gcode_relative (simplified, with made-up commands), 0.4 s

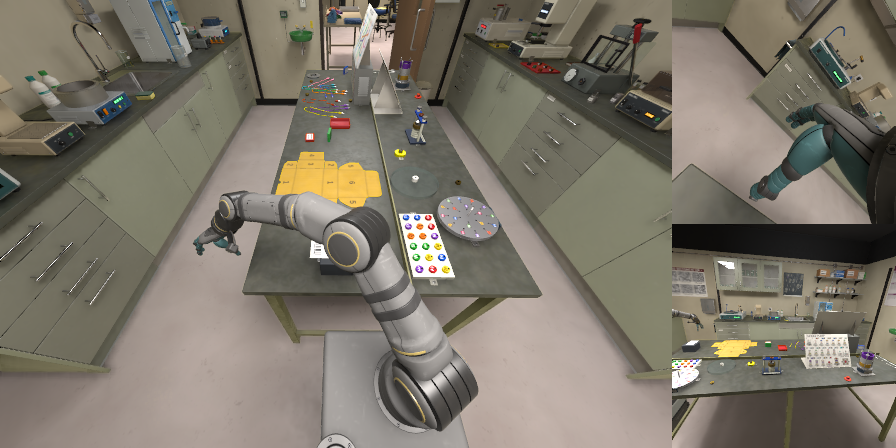R 373 499 133, 0 3 -100, 2 100 3, 81, tips 13 -15 101, 18 94 102, 3 94 103. Base. Head 0 50. Camera 17 159 688, 64 0 -77, 0 -100 0

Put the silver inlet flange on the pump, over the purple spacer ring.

M100 (base) -0.1 121.4 0.2
